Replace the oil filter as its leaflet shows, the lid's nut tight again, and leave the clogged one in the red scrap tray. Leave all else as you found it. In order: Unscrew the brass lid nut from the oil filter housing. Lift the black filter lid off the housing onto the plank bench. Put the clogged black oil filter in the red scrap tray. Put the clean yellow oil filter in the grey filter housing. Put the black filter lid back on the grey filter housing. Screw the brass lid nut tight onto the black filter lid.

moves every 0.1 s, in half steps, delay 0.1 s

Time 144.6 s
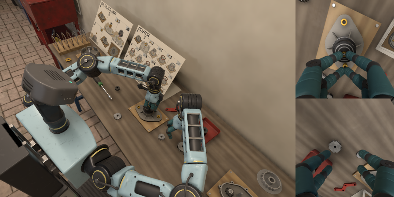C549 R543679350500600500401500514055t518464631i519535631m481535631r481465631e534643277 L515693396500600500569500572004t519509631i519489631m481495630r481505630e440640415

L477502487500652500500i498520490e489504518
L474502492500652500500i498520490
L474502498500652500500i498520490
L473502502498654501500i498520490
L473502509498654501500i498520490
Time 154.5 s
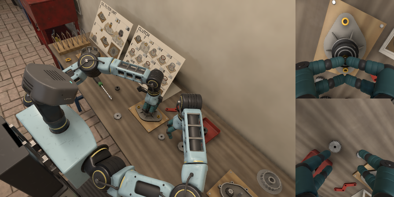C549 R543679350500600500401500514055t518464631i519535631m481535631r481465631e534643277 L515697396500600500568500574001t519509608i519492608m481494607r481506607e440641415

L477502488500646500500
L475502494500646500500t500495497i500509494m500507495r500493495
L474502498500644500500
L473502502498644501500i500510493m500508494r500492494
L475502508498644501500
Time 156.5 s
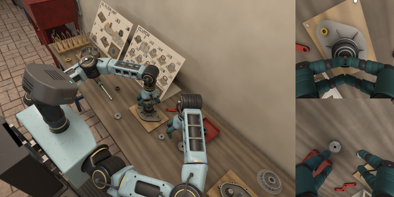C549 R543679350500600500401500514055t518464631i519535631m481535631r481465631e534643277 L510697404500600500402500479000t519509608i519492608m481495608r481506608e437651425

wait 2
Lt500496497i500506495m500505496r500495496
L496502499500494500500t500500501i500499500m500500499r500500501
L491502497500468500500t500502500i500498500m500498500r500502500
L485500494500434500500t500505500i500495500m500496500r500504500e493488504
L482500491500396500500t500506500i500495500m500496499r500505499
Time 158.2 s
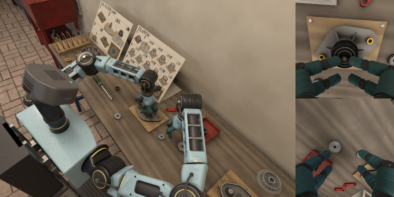C549 R543679350500600500401500514055t518464631i519535631m481535631r481465631e534643277 L508697396500600500580500440012t519514609i519486609m481486608r481514609e437644422

L520498491499344498500
L522498497501344497500
L522498503502344499500
L520500508500344500500
L517500513500344500500
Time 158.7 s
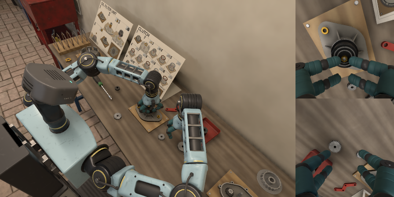C549 R543679350500600500401500514055t518464631i519535631m481535631r481465631e534643277 L513697396500600500589500546012t519514609i519486609m481486608r481514609e440642417

L514498518499344498500
L509498522502344499500
L504498524502344499500
L497500524500344500500
L493498523500344500500e494484496
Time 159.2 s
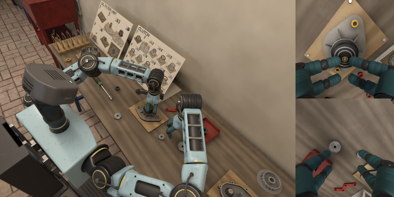C549 R543679350500600500401500514055t518464631i519535631m481535631r481465631e534643277 L516697400500600500497500600012t519514609i519486609m481486608r481514609e440640414

L488498523499352498500e491478499
L490498516500394500500
L492498509500442500500
hold
hold
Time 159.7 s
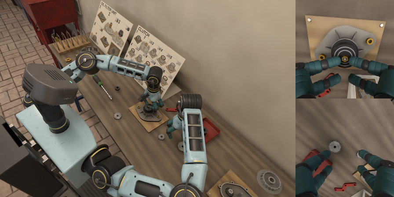C549 R543679350500600500401500514055t518464631i519535631m481535631r481465631e534643277 L515697403500600500434500575012t519514609i519486609m481486608r481514609e439637414

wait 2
Lt500495500i500505500m500504500r500495500
hold
Lt500495500i500505500
Lt500499500i500505500m500504500r500495500
Lt500501500i500499500m500504501r500495501
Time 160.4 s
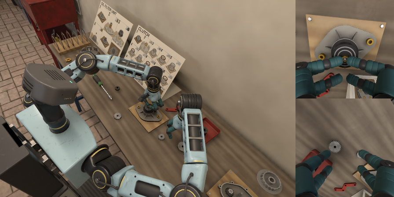C549 R543679350500600500401500514055t518464631i519535631m481535631r481465631e534643277 L515697403500600500433500575004t519510609i519490609m481489608r481510609e439637414

Li500499500m500504501
Lm500504500r500496500
L497500499502504499500t500498499i500503498m500502498r500498498
L499500496502522499500t500497498i500506497m500503497r500497496
L501500491500550500500
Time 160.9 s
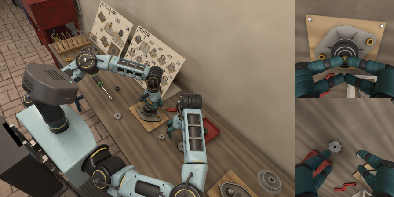C549 R543679350500600500401500514055t518464631i519535631m481535631r481465631e534643277 L515697403500600500434500575004t519510609i519490609m481493609r481506609e439637414

L504500488500584500500
L505500482500616500500r500497498
L501500479499640498500t500498499m500503498
L496500476500652500500t500497499i500504498r500496498
L492502475500656500500i500505497m500504497r500495497
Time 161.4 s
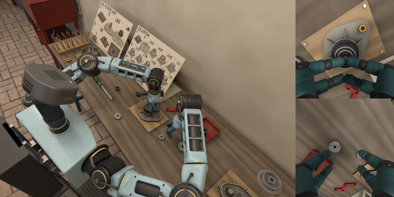C549 R543679350500600500401500514055t518464631i519535631m481535631r481465631e534643277 L516697399500600500510500599001t519509608i519492608m481493608r481505608e440640414

L486502477500656500500
L481502481498656501500t500496498i500507496m500506496r500494496
L478502484498656501500
L475502489498656501500t500495497i500508495m500507495r500493495
L473502494500656500500
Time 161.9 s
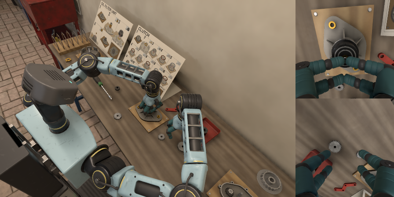C549 R543679350500600500401500514055t518464631i519535631m481535631r481465631e534643277 L513697395500600500594500534001t519509608i519492608m481494608r481505608e439642417

L472502499500656500500i500509493m500508494r500492494
L472502505498656501500t500494496i500510493
L474502511498656501500i500510492m500509493r500491493
L478502516498656501500
L481502519500656500500t500493495i500512491m500510492r500490492e488512521
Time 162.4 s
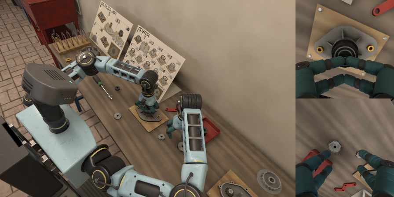C549 R543679350500600500401500514055t518464631i519535631m481535631r481465631e534643277 L508697396500600500571500430000t519509608i519492608m481494608r481504608e436645423

L486502521500656500500
L491502524501656502500
L497502524501656502500
L504502524501656502500
R497498499 L509502522501656502500
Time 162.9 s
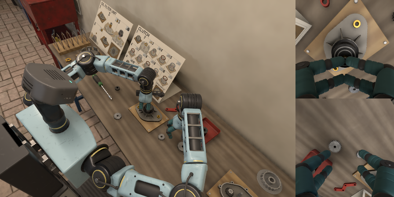C549 R543679350500600500401500514055t518464631i519535631m481535631r481465631e534643277 L507697401500600500468500405000t519509608i519492608m481494608r481504608e434648426

L513502519500658500500
L518502515500658500500
L516502510500630500500
L509502503500582500500
L503502501
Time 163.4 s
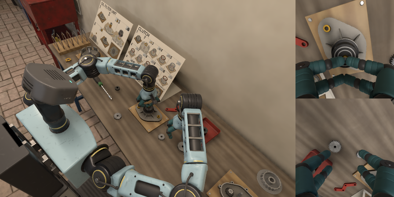C549 R543679350500600500401500514055t518464631i519535631m481535631r481465631e534643276 L510697404500600499403500474000t519509608i519492608m481494608r481504608e436650425

hold
hold
hold
Lt500494496i500509493m500508494r500492494
L495502497503494501500t500498499i500503498m500503498r500497498
L491502497503466501500t500501500i500499500m500499500r500501500
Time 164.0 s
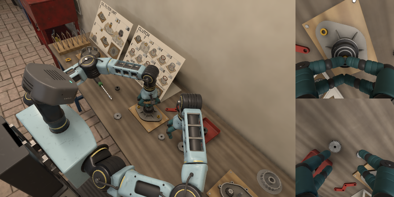C549 R543679350500600500401500514055t518464631i519535631m481535631r481465631e534643276 L510697404500600500402500479000t519509608i519492608m481494608r481505608e437651425

L487502494500432500500t500504500i500497500m500497500r500503500
L482502491500394500500t500506500i500494500m500495499r500505499
L480500485500366500500t500507501i500493501m500494500r500508500
L480500483500352500500t500503501i500493502e492480502
L484498478500346500500i500497501r500505501e492482501
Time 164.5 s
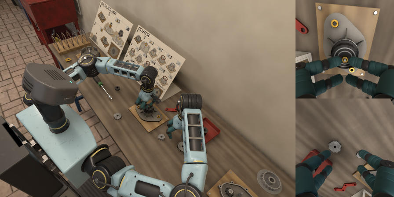C549 R543679350500600500401500514055t518464631i519535631m481535631r481465631e534643277 L507697402500600500440500420013t519515609i519486609m481488608r481512608e435649426

L490498476500344500500m500498501e498482494
L494498477500344500500i500501500e503484491
L500500475500344500500
L505500477500344500500
L512498477500344500500
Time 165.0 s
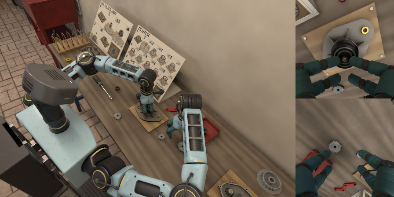C549 R543679350500600500401500514055t518464631i519535631m481535631r481465631e534643277 L507697397500600500546500411013t519515609i519485609m481486609r481514609e435645424

L515498482499344498500
L519498487501344497500
L521498493502342499500
L523500499500342500500
L522500503500344500500
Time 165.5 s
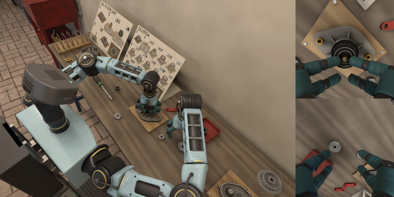C549 R543679350500600500401500514055t518464631i519535631m481535631r481465631e534643277 L511697395500600500600500504013t519515609i519485609m481486609r481514609e438643419

L520498508499344498500
L517498513501344497500
L513498519502344499500
L509498520500344500500e506488481
L503498522500344500500
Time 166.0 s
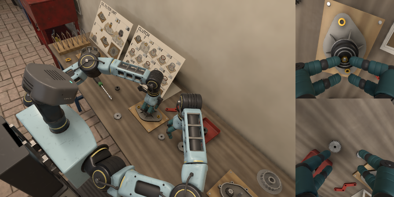C549 R543679350500600500401500514055t518464631i519535631m481535631r481465631e534643277 L515697398500600500540500592013t519515609i519485609m481486609r481514609e441641415

L500498525499344498500
L494498525500344500500
L488500523500352500500
L489500516500394500500
L492498507502442499500
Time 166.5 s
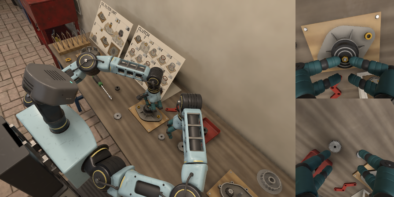C549 R543679350500600500401500514055t518464631i519535631m481535631r481465631e534643277 L515697403500600500440500580013t519515609i519485609m481486609r481514609e439638415

hold
hold
hold
hold
Lt500495500i500505500m500505500r500495500
hold
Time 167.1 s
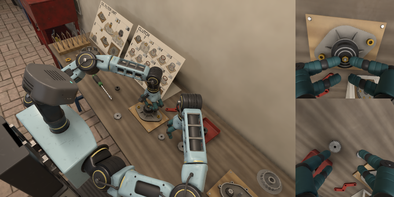C549 R543679350500600500401500514055t518464631i519535631m481535631r481465631e534643277 L515697403500600501433499574012t519514609i519486609m481486609r481513609e439637415

Lt500495500i500505500m500505500
Lt500497500i500505500m500505500r500495500
Lt500501500i500501500m500505500r500495500
Lm500505500r500495500
L497500499500502500500t500498498i500503497m500502498r500499498
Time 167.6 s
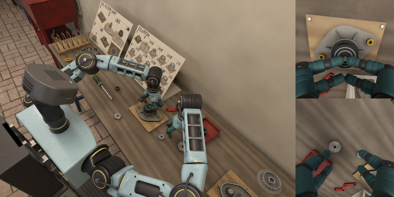C549 R543679350500600500401500514055t518464631i519535631m481535631r481465631e534643277 L515697403500600501433499574005t519511609i519490610m481493609r481507609e439637415

L497500499500506500500t500496498i500505497m500502497r500498497
L499500498500522500500
L500500494500548500500i500503499
L503502489500580500500t500497499i500504498m500503498
L503502484500610500500r500497498
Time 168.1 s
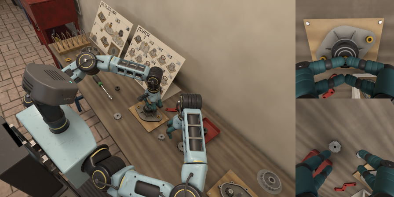C549 R543679350500600500401500514055t518464631i519535631m481535631r481465631e534643277 L515697402500600500452499588001t519509608i519492608m481494608r481506608e440638414

L502502480500630500500t500496498i500505497m500504497
L497502478500640500500i500506496m500504497r500496497
L493502477500644500500
L489502478500646500500t500495497i500507495m500505496r500494496
L485502480498646501500
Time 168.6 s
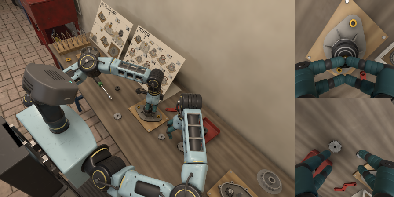C549 R543679350500600500401500514055t518464631i519535631m481535631r481465631e534643277 L515697398500600501545499589001t519509608i519492608m481494607r481506607e440641415

L482502483498644501500i500508494m500506495
L479502488498644501500t500494496i500509493m500507495r500493495
L476502491500644500500
L475502495500644500500i500510492m500508494r500492494e483508525
L475502500500646500500t500493495i500511492e485506524
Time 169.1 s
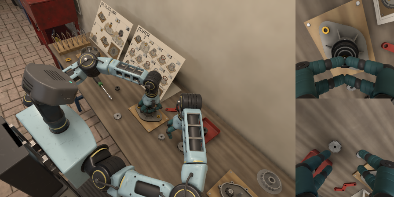C549 R543679350500600500401500514055t518464631i519535631m481535631r481465631e534643277 L511697395500600501600500507000t519509608i519492608m481494607r481505607e439643419

L475502506498646501500m500509493r500491493
L476502510498646501500i500512491
L480502515498644501500
L483504518500644500500
L487504519500644500500
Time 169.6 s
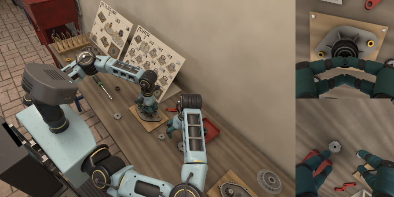C549 R543679350500600500401500514055t518464631i519535631m481535631r481465631e534643277 L507697397500600500557500418000t519509608i519492608m481495607r481505607e435645424

L490502522501646502500
L495502523501646502500
L501502523501646502500
L505504522500644500500
L509504520500644500500
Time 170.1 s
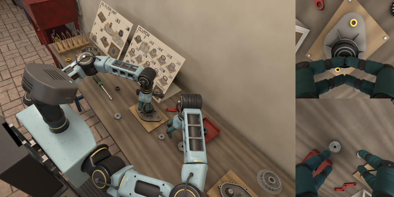C549 R543679350500600500401500514055t518464631i519535631m481535631r481465631e534643277 L507697402500600500459500409000t519509608i519492608m481495607r481505607e434649427

L514504517501644502500
L517502513501646502500
L515504508500620500500
L509504503502576499500
L503502501502536499500
